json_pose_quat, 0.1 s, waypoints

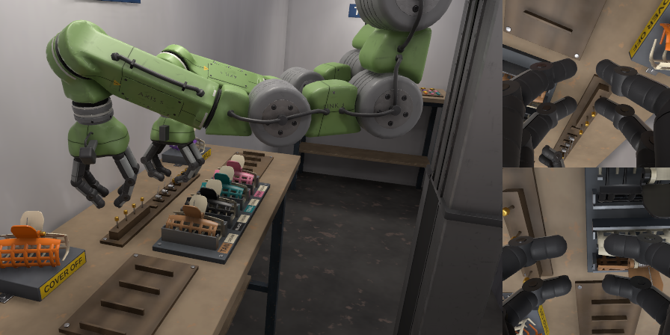R 509 107 971, 0 7 -100, -100 0 0, 26, tips 18 -21 130, 18 21 131, -18 20 130, -18 -20 130. L 530 317 1021, 1 -18 -98, 93 35 -6, 15, tips 19 15 146, 18 -16 147, -18 -16 147, -18 16 147. Base. Camera 127 899 1333, 23 -91 -35, -96 -26 4
{"right": {"position": [0.509, 0.107, 0.971], "rotation": [0.024, -0.707, 0.707, 0.027], "gripper": 0.026, "thumb": [0.018, -0.021, 0.130], "index": [0.018, 0.021, 0.131], "middle": [-0.018, 0.020, 0.130], "ring": [-0.018, -0.020, 0.130]}, "left": {"position": [0.530, 0.317, 1.021], "rotation": [0.054, 0.564, 0.821, -0.071], "gripper": 0.015, "thumb": [0.019, 0.015, 0.146], "index": [0.018, -0.016, 0.147], "middle": [-0.018, -0.016, 0.147], "ring": [-0.018, 0.016, 0.147]}, "base": [0.000, 0.000, 0.000]}

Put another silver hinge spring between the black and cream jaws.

{"right": {"position": [0.564, 0.056, 0.968], "rotation": [0.013, -0.707, 0.707, 0.010], "gripper": 0.025}, "left": {"position": [0.528, 0.317, 1.021], "rotation": [0.050, 0.561, 0.823, -0.072], "gripper": 0.014, "thumb": [0.019, 0.016, 0.146], "middle": [-0.018, -0.017, 0.147], "ring": [-0.018, 0.015, 0.147]}}
